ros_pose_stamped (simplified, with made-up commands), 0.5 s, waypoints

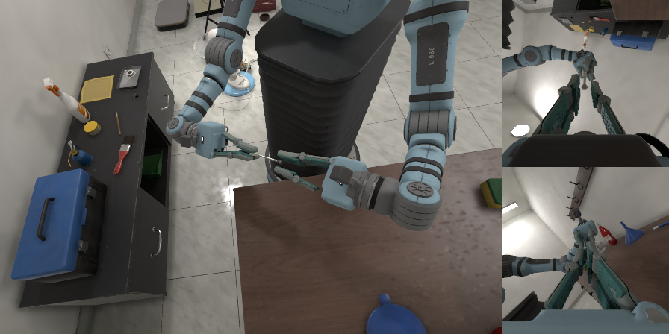R 469 72 166, -14 97 22, 69 25 -68, 4. L 458 166 188, 14 -96 -23, 93 20 -31, 18. Camera 663 315 661, -29 -38 -88, -62 77 -13
right_pose: {position: {x: 0.4691, y: 0.0723, z: 0.1656}, orientation: {x: -0.556, y: -0.282, z: -0.254, w: 0.739}}
right_gripper: {position: 0.0037}
left_pose: {position: {x: 0.4576, y: 0.1663, z: 0.1876}, orientation: {x: 0.412, y: 0.666, z: -0.477, w: 0.398}}
left_gripper: {position: 0.0183}

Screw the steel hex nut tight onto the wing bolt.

right_pose: {position: {x: 0.4695, y: 0.0724, z: 0.1659}, orientation: {x: -0.555, y: -0.284, z: -0.254, w: 0.739}}
right_gripper: {position: 0.0001}
left_pose: {position: {x: 0.4576, y: 0.1664, z: 0.1876}, orientation: {x: 0.414, y: 0.665, z: -0.476, w: 0.399}}
left_gripper: {position: 0.0063}
